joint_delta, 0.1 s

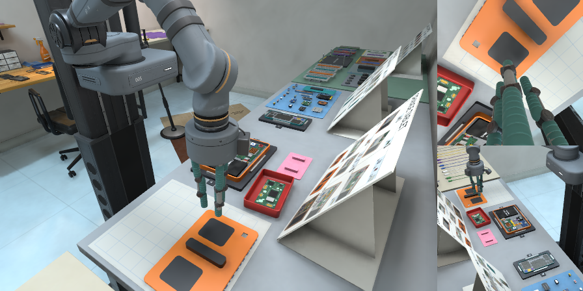R joints 69 -63 57 83 -12 47 -12, 549 -191 75, -1 1 -100, -11 -99 -1, 33. Torso joints 871. Base. Camera 800 -539 488, -48 71 -52, 83 55 -2

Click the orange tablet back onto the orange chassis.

R468600547420482538387500
